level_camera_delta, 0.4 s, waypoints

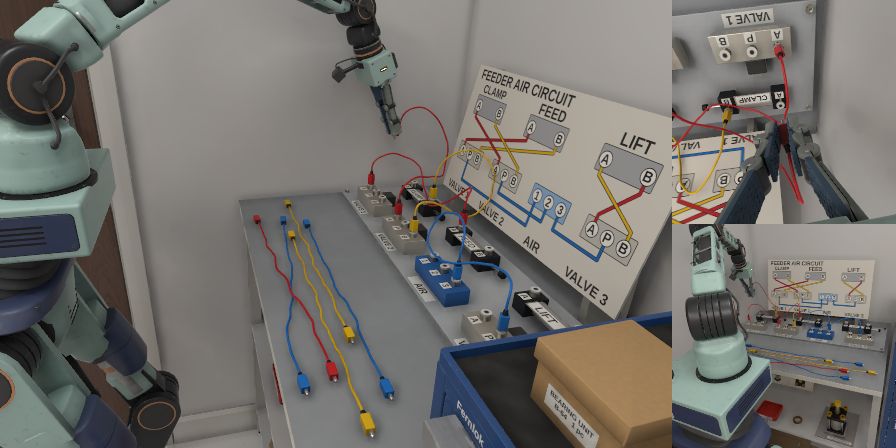R 142 303 1204, 36 92 15, -40 1 92, 12. Base. Camera 504, 1 43 90, 100 -2 0

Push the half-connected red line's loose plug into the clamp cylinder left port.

R552555508513473477489 B500500500
